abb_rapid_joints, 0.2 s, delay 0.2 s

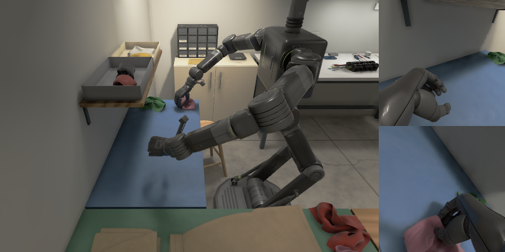R joints 56 63 -88 93 66 -25 7, 463 -301 817, 1 1 -100, 85 52 1, 13, tips 15 33 124, 21 60 125, 4 61 125, -13 60 122, -28 62 109. L joints 86 56 -121 76 -1 28 129, 535 262 931, -9 -64 -76, -96 25 -10, 23, tips 15 -27 124, 21 -65 126, 4 -66 125, -13 -67 121, -28 -68 109. Torso joints 369. Base. Camera 430 1033 1538, -1 -84 -55, -100 1 0
T_ROB_R: MoveAbsJ [55.5,62.9,-87.8,93.4,66.1,-25.0,7.4], vmax, fine, tool0;
T_ROB_R: g_MoveTo 12.7;
T_ROB_R: Set_thumb [15.4,32.8,124.3];
T_ROB_R: Set_index [20.9,60.0,125.5];
T_ROB_R: Set_middle [3.9,60.9,125.3];
T_ROB_R: Set_ring [-12.9,59.8,122.0];
T_ROB_R: Set_little [-27.6,62.0,109.2];
T_ROB_L: MoveAbsJ [86.1,55.9,-120.9,75.6,-1.4,28.4,128.9], vmax, fine, tool0;
T_ROB_L: g_MoveTo 23.4;
T_ROB_L: Set_thumb [15.1,-27.5,124.4];
T_ROB_L: Set_index [20.7,-65.4,125.7];
T_ROB_L: Set_middle [4.0,-66.4,125.3];
T_ROB_L: Set_ring [-12.8,-66.7,121.5];
T_ROB_L: Set_little [-27.5,-68.2,109.2];
Set_torso [368.9];
Set_base [0.0,0.0,0.0];

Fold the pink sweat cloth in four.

T_ROB_R: MoveAbsJ [55.1,63.6,-87.7,94.2,65.6,-24.8,7.8], vmax, fine, tool0;
T_ROB_R: g_MoveTo 0.0;
T_ROB_R: Set_thumb [15.9,45.9,120.7];
T_ROB_R: Set_index [20.9,51.1,123.4];
T_ROB_R: Set_middle [3.9,55.6,124.2];
T_ROB_R: Set_ring [-12.9,53.5,122.0];
T_ROB_R: Set_little [-27.7,55.5,109.3];
T_ROB_L: g_MoveTo 23.8;
T_ROB_L: Set_thumb [15.0,-27.6,124.4];
T_ROB_L: Set_middle [4.0,-66.3,125.3];
T_ROB_L: Set_ring [-12.8,-66.6,121.5];
T_ROB_L: Set_little [-27.4,-68.9,109.1];
Set_base [0.1,0.0,0.0];
